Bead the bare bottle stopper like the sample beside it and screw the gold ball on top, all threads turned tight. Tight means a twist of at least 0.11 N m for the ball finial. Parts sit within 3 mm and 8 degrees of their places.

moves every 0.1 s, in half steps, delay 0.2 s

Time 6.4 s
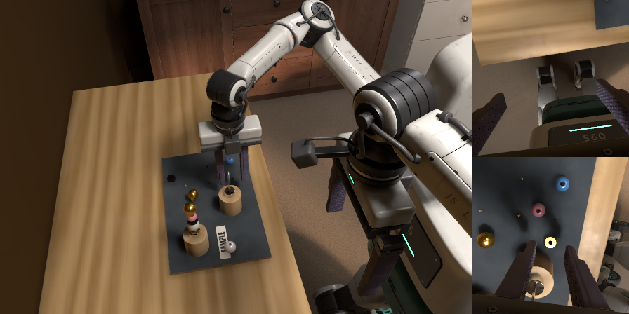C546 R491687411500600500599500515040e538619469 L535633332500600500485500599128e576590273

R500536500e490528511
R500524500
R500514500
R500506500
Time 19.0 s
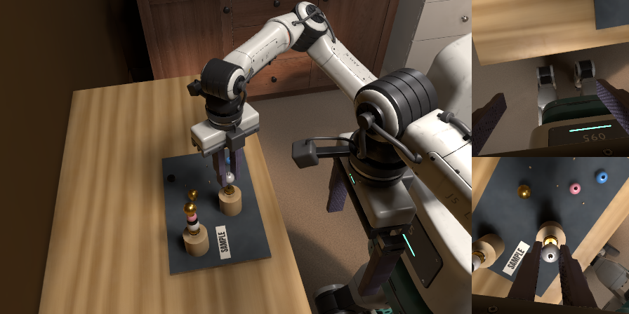C546 R489673398499600500583501555024e532616459 L536633332500600500485500599128e576590273

R502528501
R502524501
R500520500
hold
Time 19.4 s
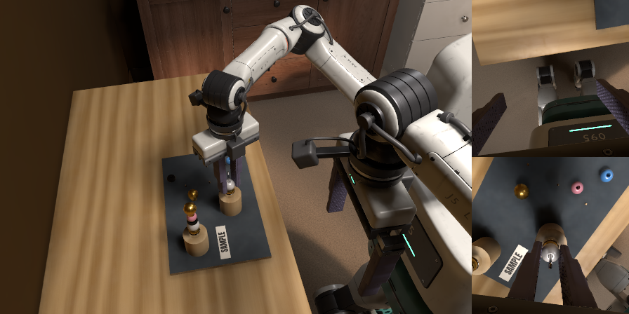C546 R489678398499600500583501555024e531618460 L536633332500600500485500599128e576590273

hold
R500510500499500497518
R502502501
hold
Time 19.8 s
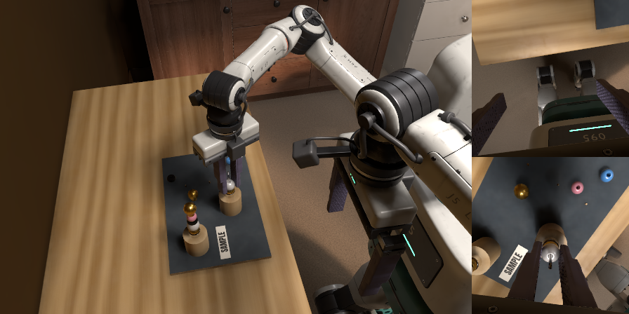C546 R489678398499600500583501555024e531618460 L536633332500600500485500599128e576590273

R501500498
hold
hold
hold
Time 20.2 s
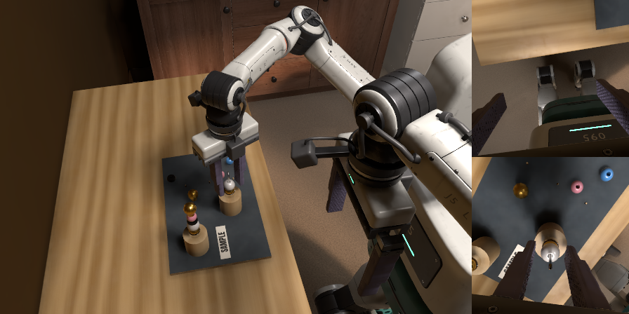C546 R489678398500600500583500555042e531619460 L535633332500600500485500599128e576590273

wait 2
R499478502
R496454503
R484438510e506476483
R468434520
R448450532
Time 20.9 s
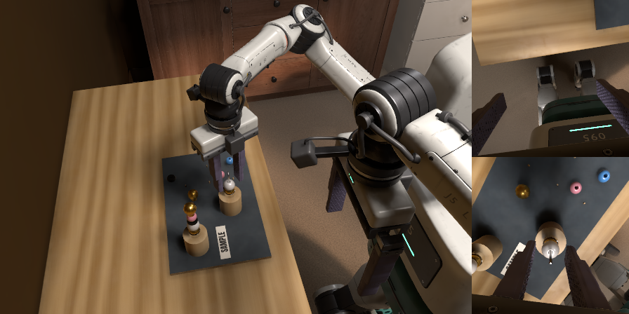C546 R489673399500600500583500555042e532617460 L535633332500600500485500599128e576590273

R430476541
R423502547
R423520547502500501500
R426536546
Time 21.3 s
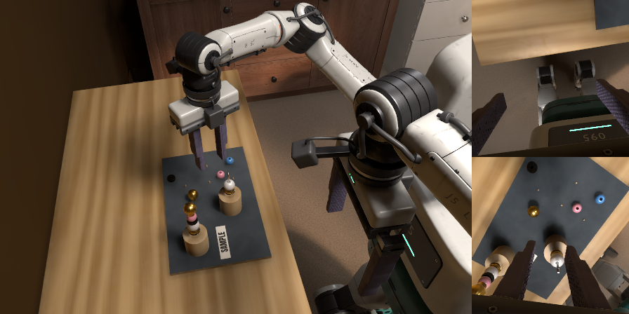C546 R478662405500600499583500555042e530615455 L536633332500600500485500599128e576590273

R429546543
R436558540
R446564533
R461562525e484524496
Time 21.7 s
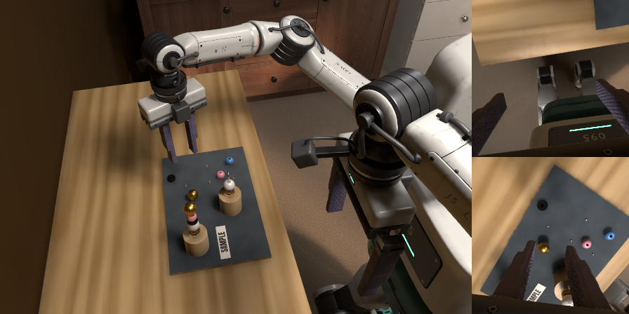C546 R461669415501600500583500555042e524621452 L535633332500600500485500599128e576590273

R474556516e489516499
R485544508e494516504
R494532504
R500516500
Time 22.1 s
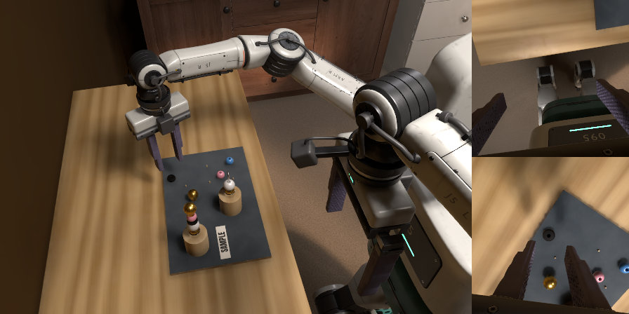C546 R452683421501600500583499555042e520626450 L535633332500600500485500599128e576590273

R500504500
hold
hold
hold
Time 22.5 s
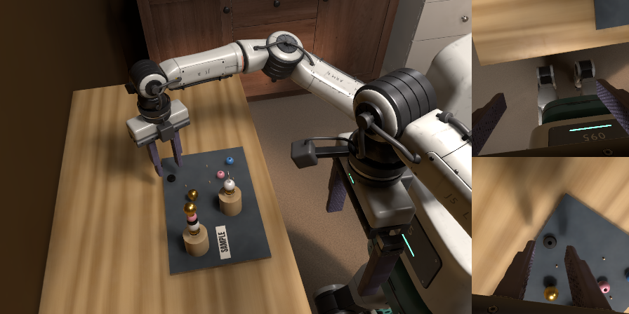C546 R451687422500600500583500555042e520628451 L535633332500600500485500599128e576590273

R500518500
R500538500
R500542500
R501536498
R500526500
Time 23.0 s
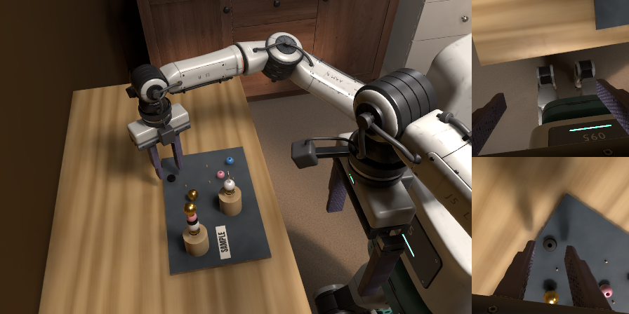C546 R451691422500600500583500555042e520630452 L535633332500600500485500599128e576590273

R499514502
R500506500
hold
hold
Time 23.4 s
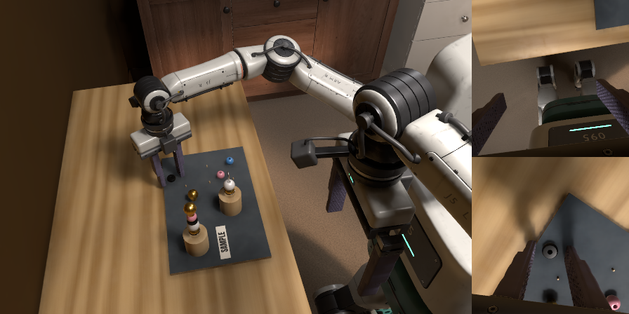C546 R451697422500600500583500555042e519632453 L535633332500600500485500599128e576590273

R498500499500500500467
hold
R500500500
hold
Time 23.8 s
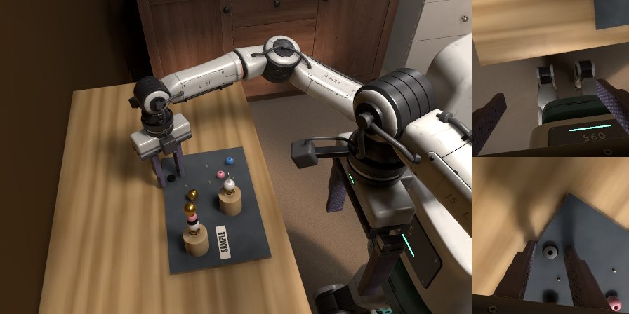C546 R451697421500600500583500555042e519632453 L535633332500600500485500599128e576590273

hold
hold
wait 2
R503476499
R506448496
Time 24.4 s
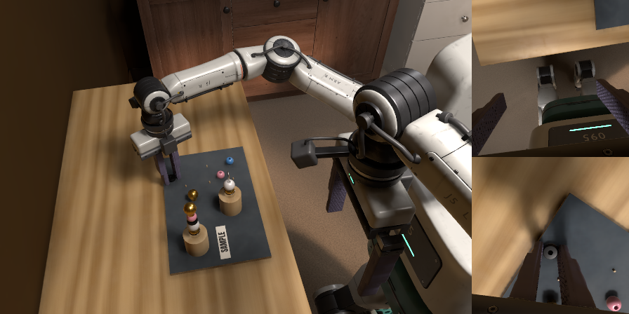C546 R451697422500600500583500555022e519632453 L535633332500600500485500599128e576590273

R521430486
R538424477
R554424469
R563430462501500498500e526458506
